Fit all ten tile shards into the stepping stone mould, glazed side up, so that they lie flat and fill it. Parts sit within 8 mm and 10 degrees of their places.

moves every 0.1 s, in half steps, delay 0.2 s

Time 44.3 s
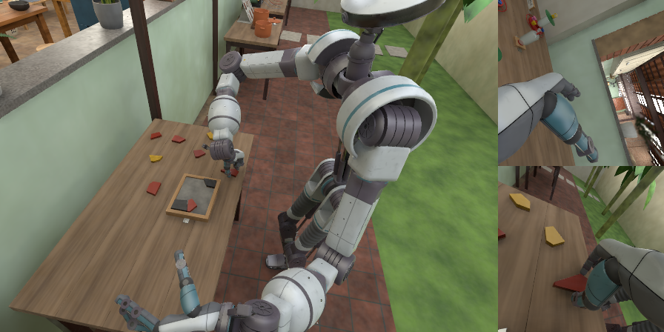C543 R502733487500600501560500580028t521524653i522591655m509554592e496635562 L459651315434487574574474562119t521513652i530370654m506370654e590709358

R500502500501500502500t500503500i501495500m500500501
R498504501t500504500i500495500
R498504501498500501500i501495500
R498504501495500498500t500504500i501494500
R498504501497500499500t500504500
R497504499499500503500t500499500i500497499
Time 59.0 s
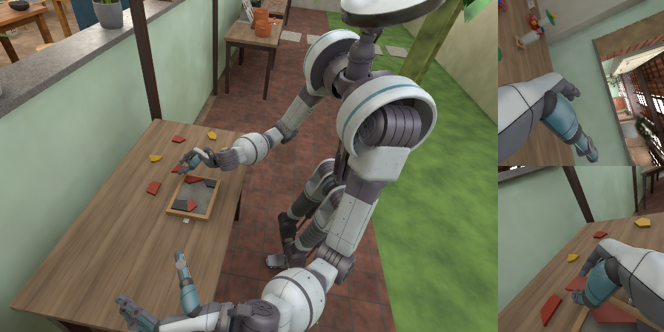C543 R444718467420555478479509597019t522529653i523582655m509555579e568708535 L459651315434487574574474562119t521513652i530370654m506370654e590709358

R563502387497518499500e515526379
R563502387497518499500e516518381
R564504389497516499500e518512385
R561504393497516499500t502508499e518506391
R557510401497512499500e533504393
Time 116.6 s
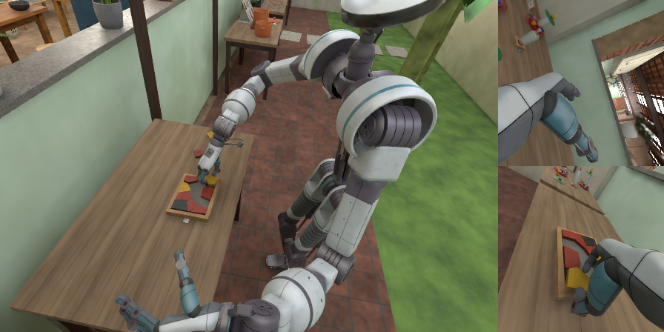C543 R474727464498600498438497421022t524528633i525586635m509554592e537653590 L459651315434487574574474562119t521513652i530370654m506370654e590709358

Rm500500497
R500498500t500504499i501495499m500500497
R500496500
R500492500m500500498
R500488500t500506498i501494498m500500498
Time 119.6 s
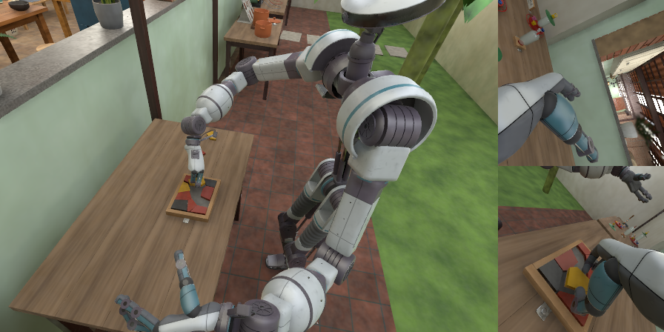C543 R460724456488599493519495402022t524529634i525586636m509556579e515645578 L459651315434487574574474562119t521513652i530370654m506370654e590709358

hold
R501502502500498500500
R502504504500496500500
R504508503e497498499
R503514501e496500497
R500518500
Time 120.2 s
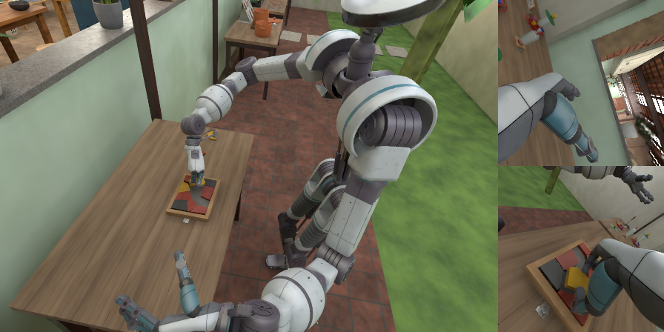C543 R460725457488599493520495402022t524529634i525586636m509556579e515645578 L459651315434487574574474562119t521513652i530370654m506370654e590709358

R498518501
R498516501
R500512500
R503508501
hold
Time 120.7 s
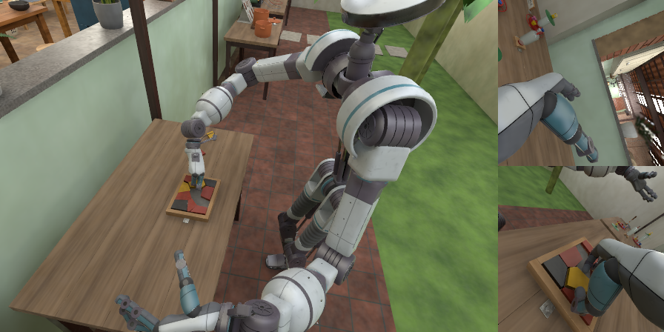C543 R460729457488599493520495402022t524529634i525586636m509556579e515646578 L459651315434487574574474562119t521513652i530370654m506370654e590709358

R503502501
hold
hold
hold
R501502502499500503500t501504499i501495498
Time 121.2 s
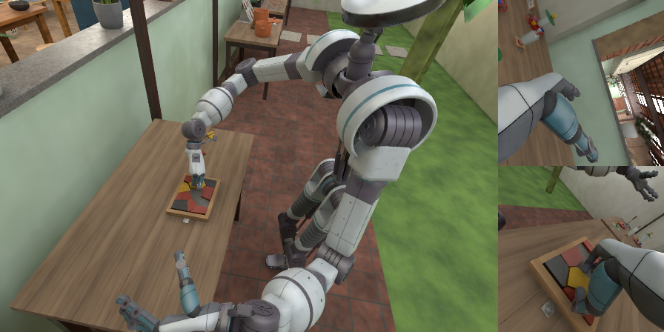C543 R460730457488599493520496402021t524529633i525586636m509556579e515646578 L459651315434487574574474562119t521513652i530370654m506370654e590709358

Rt500500501i500499500
R501500502t500499500i500501500
R500498500499500498500
R500490500t500498500i500502500
R498480501t500498500i500502500
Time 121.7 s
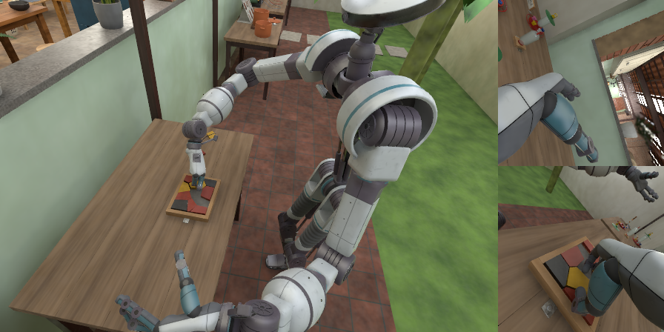C543 R461730457487599493520496402022t524529633i525587637m509556579e516646578 L459651315434487574574474562119t521513652i530370654m506370654e590709358

R498468501t500495500i499505499m500499506
R500466500t500497500i499504499m500498509
R502476499m500498509
R502492499501500497500i500500499m500500507
Rm500501505
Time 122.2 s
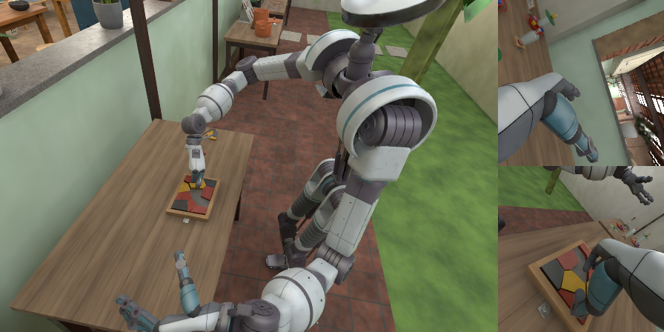C543 R461723457487599493520495402028t524525633i524592636m509554588e515644580 L459651315434487574574474562119t521513652i530370654m506370654e590709358

hold
R500496500t500498501i499502501
R500482500t500497503i499503503
R499466507
R494456534500498500500e508468525
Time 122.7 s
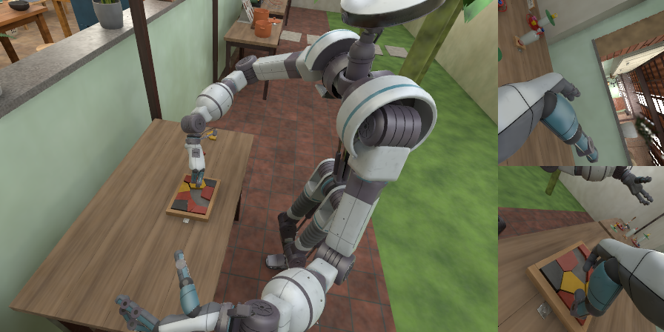C543 R461722457488599493520496402030t524523635i524593636m509555593e515643579 L459651315434487574574474562119t521513652i530370654m506370654e590709358

R492460566501494497500
R491474600502490495500
R489492619503486492500
R487502629503484492500e534474539
R485504630505482491500e528474531
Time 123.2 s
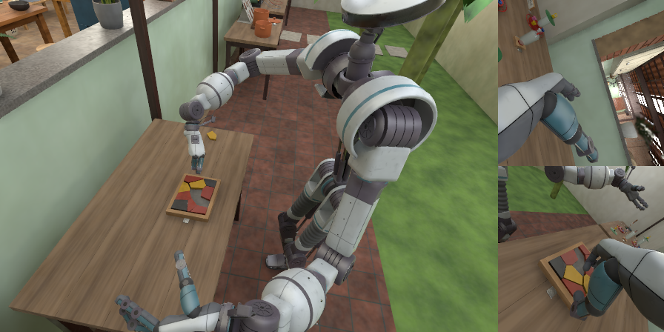C543 R459714476491599494526496404032t524522636i524594638m509555593e521636589 L459651315434487574574474562119t521513652i530370654m506370654e590709358

R484506628505482493500e523476524
R485514625505482493500e518484518
R488544613505484493500e508500507
R490570594505486493500
R495576567506490495500
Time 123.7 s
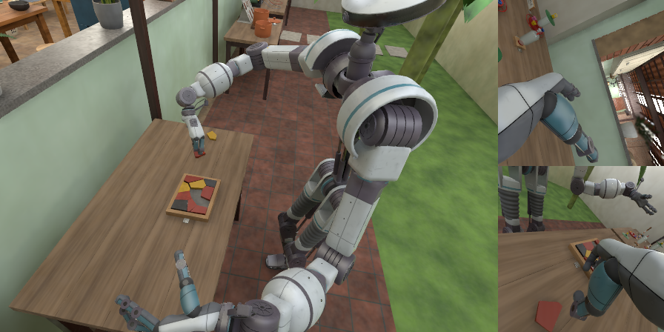C543 R455718508498600496541497409032t524522636i524594638m509555593e527631595 L459651315434487574574474562119t521513652i530370654m506370654e590709358

R497564544505494497500
R499538521
hold
hold
R500500500
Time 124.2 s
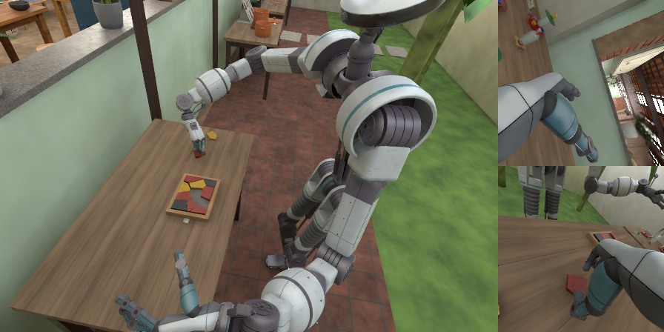C543 R455730518500600498545498411032t524522636i524594638m509555593e527636593 L459651315434487574574474562119t521513652i530370654m506370654e590709358

hold
hold
R498514501499500498500
R501528502
R501534502
R499528503
